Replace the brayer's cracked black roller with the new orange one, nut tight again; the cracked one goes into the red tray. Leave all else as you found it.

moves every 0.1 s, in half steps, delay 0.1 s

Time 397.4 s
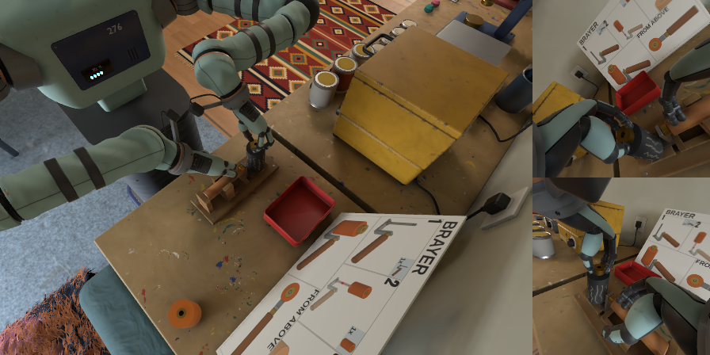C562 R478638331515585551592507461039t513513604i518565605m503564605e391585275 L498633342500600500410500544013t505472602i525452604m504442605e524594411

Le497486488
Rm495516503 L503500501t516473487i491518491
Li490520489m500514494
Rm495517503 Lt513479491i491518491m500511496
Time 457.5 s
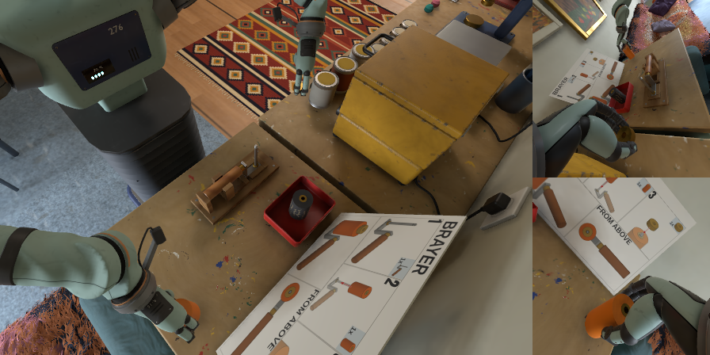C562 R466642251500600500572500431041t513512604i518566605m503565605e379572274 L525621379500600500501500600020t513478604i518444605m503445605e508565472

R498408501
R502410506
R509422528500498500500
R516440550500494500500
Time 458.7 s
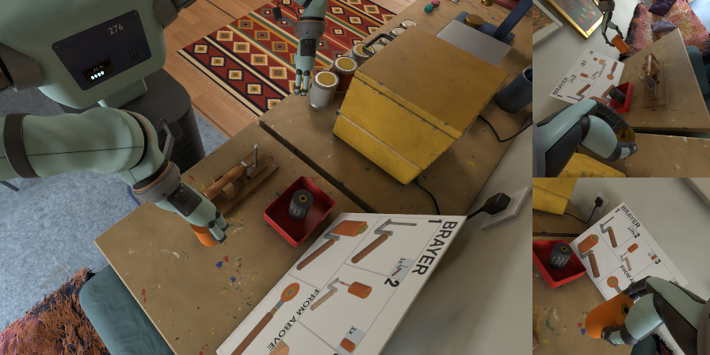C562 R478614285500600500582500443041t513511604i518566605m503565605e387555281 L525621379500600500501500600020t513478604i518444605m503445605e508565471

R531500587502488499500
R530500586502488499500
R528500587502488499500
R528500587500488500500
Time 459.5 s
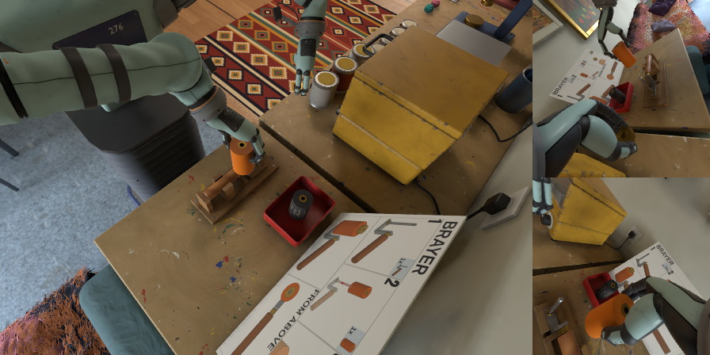C562 R492614324499600500591501459041t513511604i518566605m503565605e409552294 L525621379500600500501500600021t513478605i517444605m503445605e508565471

R521500570499490498500
R516500554501492497500
R508504535
R503508519502498499500
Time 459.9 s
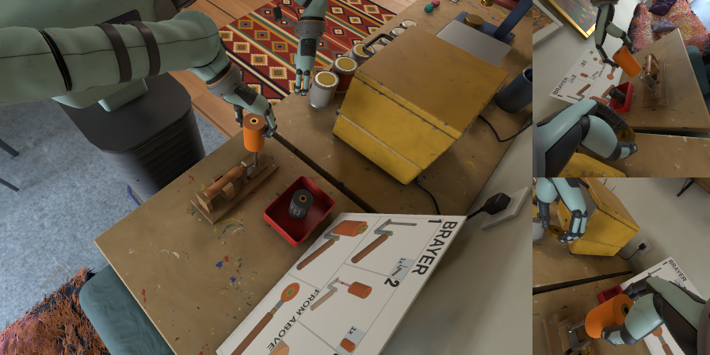C562 R498614340500600500594500466041t513511604i518566605m503565605e418552303 L525621379500600500501500600021t513478605i517444605m503445605e508565471

R500508507
R498508501
Rt500517497
R496502501
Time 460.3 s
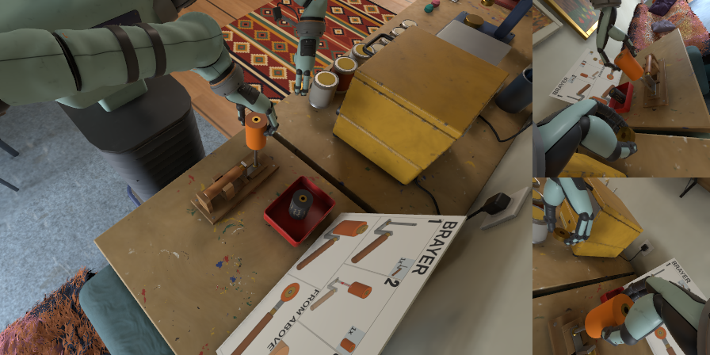C562 R499615342500600500594500467041t513511604i518566605m503565605e419553304 L525621379500600500501500600021t513478605i517444605m503445605e508565471

hold
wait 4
R494500499
hold
hold
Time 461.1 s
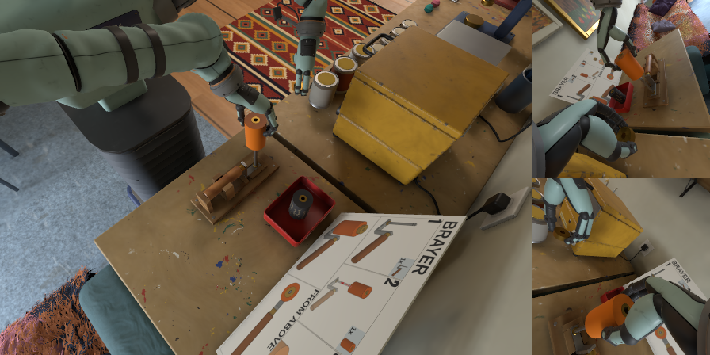C562 R499615342500600500594500467041t512511604i518566605m503565605e419553304 L525621379500600500501500600021t513478605i517444605m503445605e508565471

hold
R497512502
R497524502
R497526502 Lt499490497m501505498
R497526502
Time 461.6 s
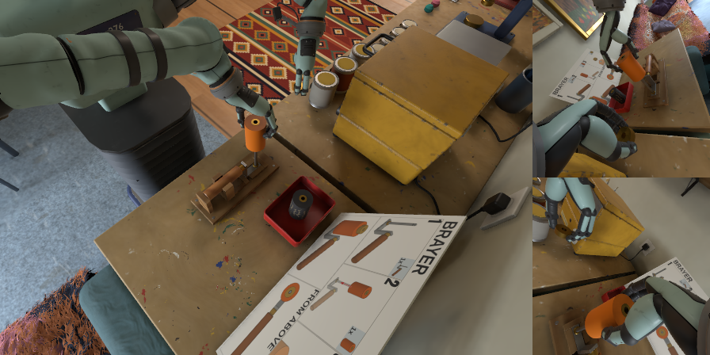C562 R499618342500600500594500467041t512511604i518566605m503565605e420555304 L525621379500600500501500600021t513478605i517444605m503445605e508565471

R497528499
R497534499
R496550501
R496562501
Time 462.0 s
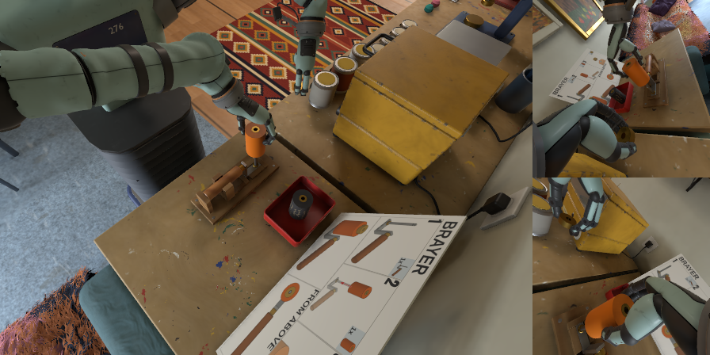C562 R499625342500600500594500467041t512511604i518566605m503565605e422558304 L525621379500600500501500600021t512478604i517444605m503445605e508565471

R497560499
R497552499
R496540501
R496528501t500513498i500492499m500495499
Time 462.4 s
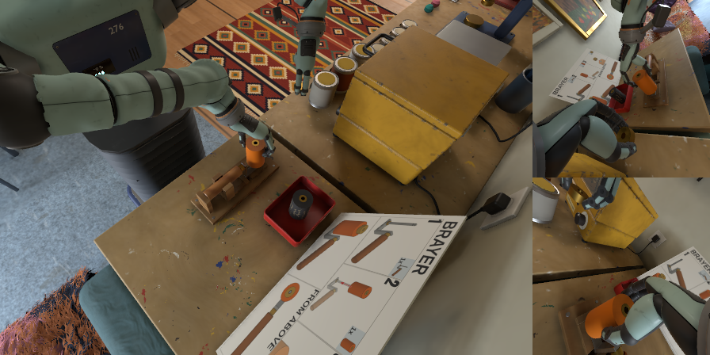C562 R499638342500600500594500467041t512511604i518566605m503565605e425565303 L525621379500600500501500600021t512478604i517444605m503445605e508565471

R497516502t500504500i500497500m500498500
Rt500499500i500501500m500501500
Rt500499500
Rt500499500i500502500m500502500
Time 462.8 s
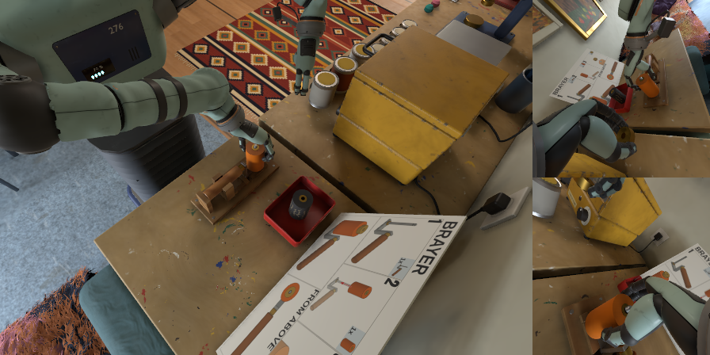C562 R499641342500600500594500467044t512510604i518566605m503566606e426568303 L525621379500600500501500600021t512478604i517444605m503445605e508565471

R497502499t500498500i500502500m500502500
Rt500495500i500506500m500507500
Rt501490500i500511500m500512500
Rt501492500
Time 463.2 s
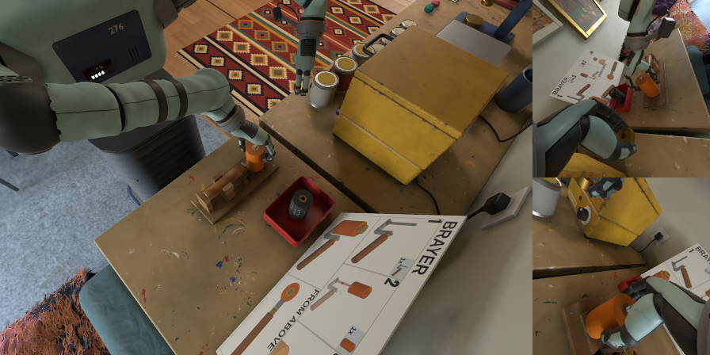C562 R499642342500600500594500467049t512507604i518570605m503569606e426568303 L525621379500600500501500600021t512478604i517444605m503445605e508565471

hold
Rm501502500
hold
Lt501490498i500505499
hold
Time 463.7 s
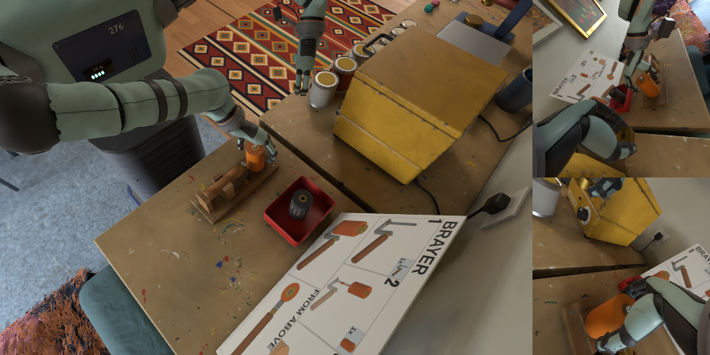C562 R499641342500600500594500467067t513500604i518579605m504579606e426568303 L525621379500600500501500600021t512478604i517444605m503445605e508565471

hold
R492480488
R486458475 L496500498500496500500
R475448469511500498500 L487500487500478500500
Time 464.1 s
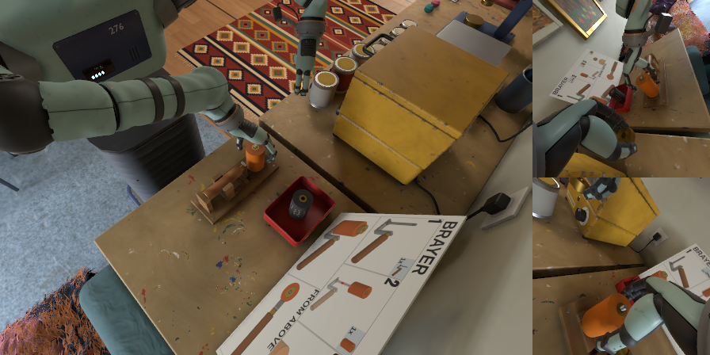C562 R498640341500600500594500467067t513499604i518579605m504579606e425566303 L525621379500600500501500600021t512478605i518444605m503445605e508565471

R464452466523502495500t500503500i500497500m500498500 L475500473502458499500
R449472466536506493500t500509500i500491500m500492500 L466500458502440499500
R440492470547508491500t500513500i500488500m500489500 L460500450500426500500t501487497i500507498m500506498
R438502474553508489500i500494500m500489500 L456500443500418500500t501486496i500508497
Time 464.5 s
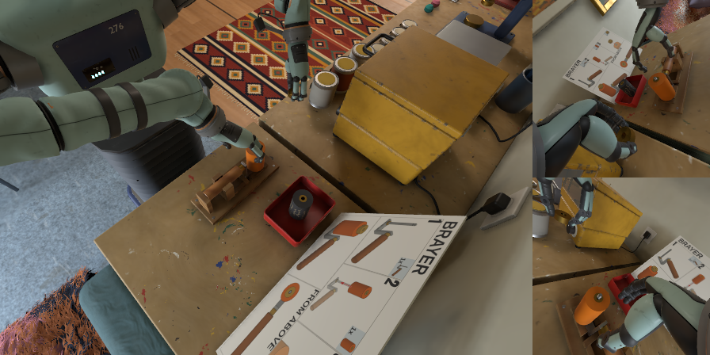C562 R491630335504599516594502465061t513503604i518575605m504577606e412564291 L521621374500600501472499596021t513478605i518444605m503445605e510562467

R440506477553510489500t500504500i500498500m500499499 L455500441499412498500
R453516483538508492500t500499500i500499500m500499499 L455498441498410497500e506424344
R473528491521504496500t499500500m500499500 L455498441499410498500i499507498e479416325
R487532499511502498500t500507500i500495500m500495500 L456500443499410498500e451422322
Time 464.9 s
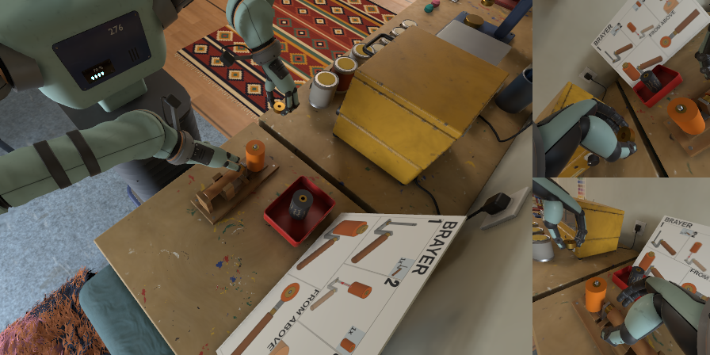C562 R479631330513586549592508461045t513511604i518568605m504569605e393576277 L511621359499600500415499552020t513477604i518444605m503445605e514549441

R494528502t500501500i500499500m500499500 L455500446501410497500e426434328
R497520502t500503500i500498500m500499500 L455500446502412499500
R498512501t500499500 L456502447500414500500
L466514462500432500500
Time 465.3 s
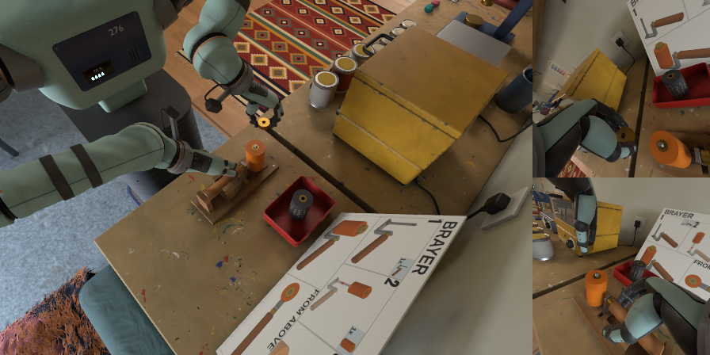C562 R479636330514584552591509461039t513514605i518566605m504566605e391581275 L502621347499600501401500486020t513477604i518444605m503445605e500535405

L481526479500454500500e436498427
R501502504 L493530493500472500500e447498448
L497524499499484498500e468502469
L499520503499492498500e486504483
